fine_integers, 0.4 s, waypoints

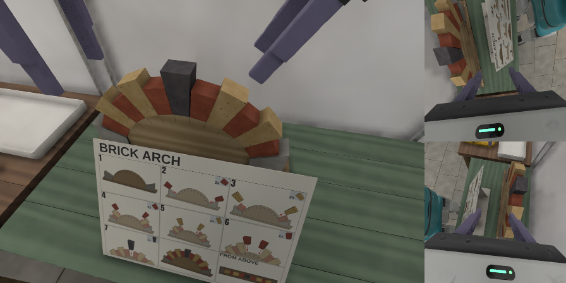R 447 -75 1218, 11 49 -86, 98 -21 0, 80. L 408 188 1224, -1 -4 -100, -98 21 0, 80. Base. Head 0 49. Camera 148 0 1369, 66 0 -75, 0 -100 0
44739,-7518,121790,-21434,-17285,-5797,7997,40847,18804,122369,19512,-24249,366,7991,0,0,0,8,8553

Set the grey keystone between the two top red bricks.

done
